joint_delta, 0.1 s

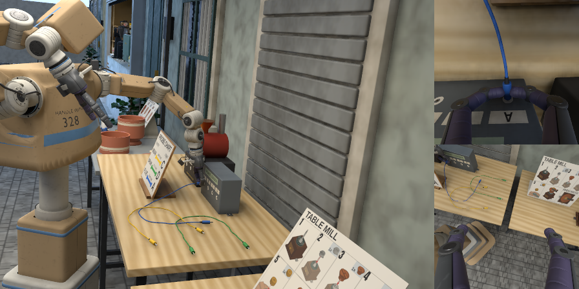R joints 20 125 27 142 -44 35 -134, 288 -261 468, 48 35 -81, 67 -74 7, 126, tips 0 -74 146, 0 74 147. L joints 86 58 -122 76 -48 -3 51, 415 518 54, 17 10 -98, -50 86 0, 6, tips 0 12 129, 0 -10 130. Torso joints 637. Base. Camera 806 -1353 710, -17 96 -23, 98 19 9

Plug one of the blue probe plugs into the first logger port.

R498501500499501499500500 L499491501477502510493494t500484489i500525481 B500500500
